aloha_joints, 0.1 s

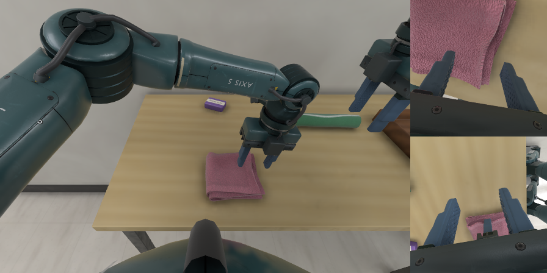R joints 99 65 -75 110 -77 111 -44, 398 -309 218, -1 0 -100, -100 -3 1, 50. L joints 103 -15 -108 71 -71 83 83, 401 -121 70, -1 15 -99, 3 -99 -15, 58. Torso joints 363. Base. Head 0 45. Camera 111 0 444, 71 0 -70, 0 -100 0
[1.803, -0.255, -1.890, 1.243, -1.239, 1.444, 1.452, 0.53, 1.734, 1.135, -1.312, 1.915, -1.351, 1.929, -0.768, 0.46, 0.363, 0.000, 0.000, 0.000, 0.001, 0.779]

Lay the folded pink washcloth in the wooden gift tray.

[1.743, -0.276, -1.936, 1.215, -1.273, 1.398, 1.459, 0.53, 1.735, 1.135, -1.312, 1.915, -1.351, 1.930, -0.767, 0.46, 0.363, 0.000, 0.000, 0.000, 0.003, 0.779]
